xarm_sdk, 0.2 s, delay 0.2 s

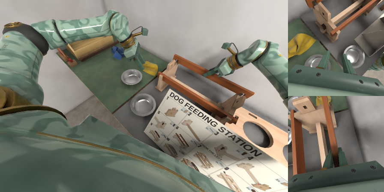R 651 -122 171, 14 48 -86, 95 -31 -1, 16. L 504 221 222, 14 -45 -88, -94 -33 2, 38. Base. Camera 124 30 573, 48 23 -84, 43 -90 0
right.set_servo_cartesian([650.9, -122.3, 171.1, -179.1, -30.1, 71.8])
right.set_gripper_position(122)
left.set_servo_cartesian([503.9, 220.6, 222.4, 178.7, -28.2, -69.8])
left.set_gripper_position(292)
base.move(0.0, 0.0, 0.0)

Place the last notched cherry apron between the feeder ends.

right.set_servo_cartesian([651.4, -122.5, 165.7, -179.1, -30.1, 71.8])
right.set_gripper_position(0)
left.set_servo_cartesian([503.7, 220.6, 222.5, 178.8, -28.2, -69.9])
base.move(0.0, -0.1, 0.0)
